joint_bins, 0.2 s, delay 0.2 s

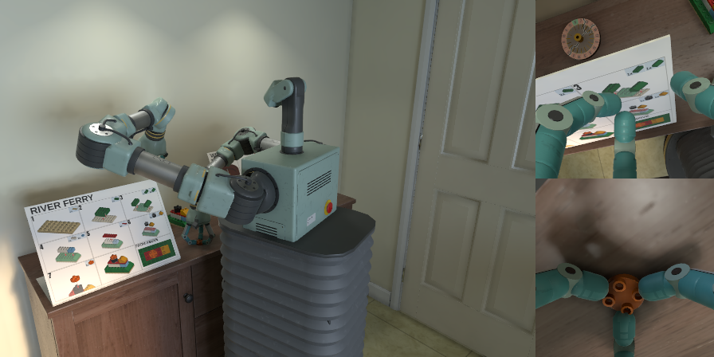R joints 93 17 -117 103 -114 75 -121, 453 -53 3, 1 0 -100, 100 9 1, 26, tips 0 -22 132, 18 10 131, -17 9 132. L joints 116 35 -90 113 -124 100 -44, 525 109 326, 49 -11 -87, -8 -99 8, 31, tips 0 48 147, 10 -6 146, -9 -5 147. Torso joints 334. Base. Camera -529 969 728, 52 -79 -32, -83 -55 1

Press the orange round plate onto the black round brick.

129 128 128 129 129 129 128 19 128 128 128 128 128 128 128 128 128 128 128 128 128 128 128 128 55 128 128 128 128 128 128 128 128 128 128 128 128 128
